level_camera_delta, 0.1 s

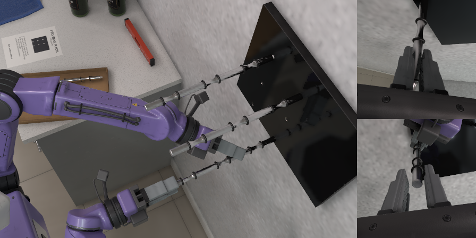R 31 923 300, 89 0 45, 1 -100 -2, 26. L 187 918 384, 89 40 -20, 26 -82 -51, 14. Camera 2269, 5 89 46, 100 -5 0

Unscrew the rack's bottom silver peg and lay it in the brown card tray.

R501500500567500533500 L500501500500500501499
